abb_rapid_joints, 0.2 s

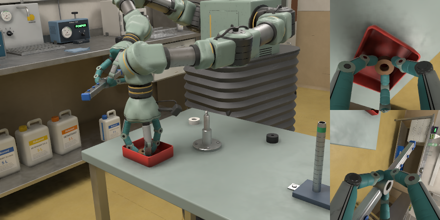R joints 116 11 -123 101 56 -48 140, 636 66 162, 73 38 -57, 67 -22 71, 19, tips 0 -8 144, 5 0 143, -33 18 146. L joints 85 24 -81 40 -134 111 50, 667 296 21, 0 0 -100, 33 94 0, 30, tips 0 22 147, 21 -12 147, -20 -12 146. Torso joints 258. Camera 1117 1063 421, -53 -79 -31, -82 58 -5
T_ROB_R: MoveAbsJ [115.9,10.7,-122.9,100.9,55.7,-48.0,140.1], vmax, fine, tool0;
T_ROB_R: g_MoveTo 18.6;
T_ROB_R: Set_thumb [0.0,-8.5,143.6];
T_ROB_R: Set_index [5.3,0.2,142.8];
T_ROB_R: Set_middle [-33.4,18.5,146.2];
T_ROB_L: MoveAbsJ [85.3,24.3,-80.7,39.9,-134.2,110.8,49.7], vmax, fine, tool0;
T_ROB_L: g_MoveTo 29.8;
T_ROB_L: Set_thumb [0.0,21.5,146.7];
T_ROB_L: Set_index [20.5,-11.8,146.5];
T_ROB_L: Set_middle [-20.3,-11.7,146.5];
Set_torso [257.7];

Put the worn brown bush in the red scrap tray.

T_ROB_R: MoveAbsJ [116.0,10.7,-122.9,101.0,55.7,-48.1,140.1], vmax, fine, tool0;
T_ROB_R: g_MoveTo 3.7;
T_ROB_R: Set_thumb [0.0,10.9,130.6];
T_ROB_R: Set_index [-19.5,-11.5,121.5];
T_ROB_R: Set_middle [0.9,-0.9,129.2];
T_ROB_L: MoveAbsJ [85.3,24.4,-80.7,40.0,-134.2,110.8,49.7], vmax, fine, tool0;
T_ROB_L: g_MoveTo 32.4;
T_ROB_L: Set_thumb [0.0,23.5,146.7];
T_ROB_L: Set_index [22.5,-12.8,146.5];
T_ROB_L: Set_middle [-22.3,-12.7,146.5];
